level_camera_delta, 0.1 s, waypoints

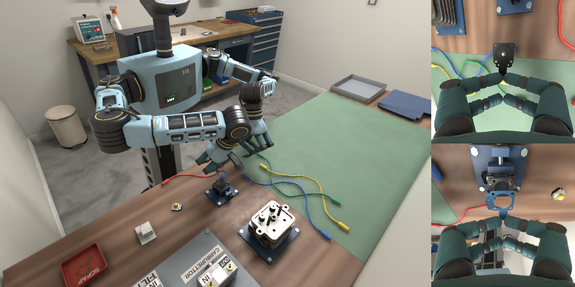R -4 519 523, -29 93 22, -73 -7 -68, 2, tips 19 -9 109, 19 9 110, -19 8 108, -19 -8 108. L 156 532 600, 13 93 -35, -63 35 69, 1, tips 19 8 109, 19 -9 109, -19 -8 108, -19 8 108. Base. Camera 1460, 1 63 78, 100 -2 0

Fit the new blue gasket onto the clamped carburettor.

R500513499500501500498t500501500i500499500m500499500r500499501 L500500500500500500499t500499500i500501499m500500500r500500500 B500500500
